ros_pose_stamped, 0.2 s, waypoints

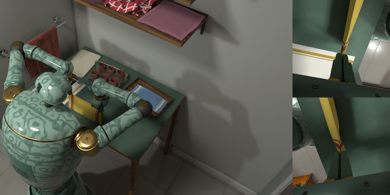R 406 -68 126, 0 0 -100, 100 1 0, 2. L 404 177 126, 0 1 -100, -100 -1 0, 2. Base. Camera -395 -767 1455, 59 30 -75, 53 -84 8
right_pose: {position: {x: 0.4056, y: -0.0675, z: 0.1256}, orientation: {x: 0.703, y: 0.711, z: -0.001, w: 0.000}}
right_gripper: {position: 0.0017}
left_pose: {position: {x: 0.4036, y: 0.1768, z: 0.1263}, orientation: {x: -0.711, y: 0.703, z: 0.003, w: 0.001}}
left_gripper: {position: 0.0017}
base: {forward: 0.0000, left: 0.0000, turn_left: 0.000}

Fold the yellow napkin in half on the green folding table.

right_pose: {position: {x: 0.4363, y: -0.0673, z: 0.1077}, orientation: {x: 0.705, y: 0.709, z: -0.001, w: 0.002}}
right_gripper: {position: 0.0003}
left_pose: {position: {x: 0.4338, y: 0.1776, z: 0.1084}, orientation: {x: -0.713, y: 0.701, z: 0.000, w: 0.000}}
left_gripper: {position: 0.0000}
base: {forward: -0.0001, left: 0.0004, turn_left: 0.000}
